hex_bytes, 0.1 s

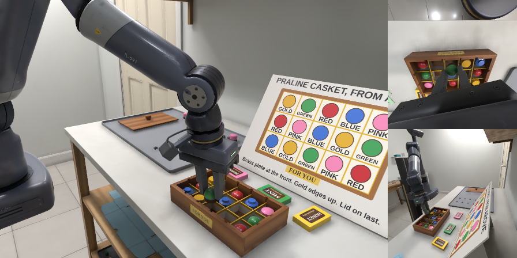R 38 314 495, 11 98 14, -81 1 59, 27. Base. Camera 393, 0 34 94, 100 -1 0

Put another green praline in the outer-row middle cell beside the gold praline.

8077FD830800800800C8A800800800
